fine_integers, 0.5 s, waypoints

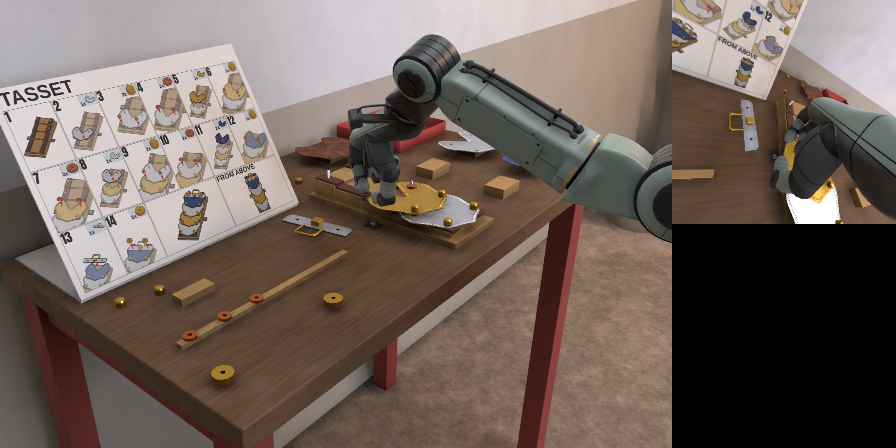R 609 117 856, 0 -1 -100, 95 -32 0, 14, tips 22 32 129, 23 80 130, 8 52 89, -13 49 79. Base. Camera -92 782 1277, 69 -58 -43, -65 -76 -1
60928,11679,85625,25499,18267,-60,1447,2218,3245,12881,2309,8002,13041,833,5202,8897,-1327,4863,7930,0,0,0

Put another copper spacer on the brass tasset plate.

56464,30328,85640,24667,19520,4,1476,2227,3239,12878,2276,7957,13030,834,5240,8861,-1326,4890,7876,-1,0,0
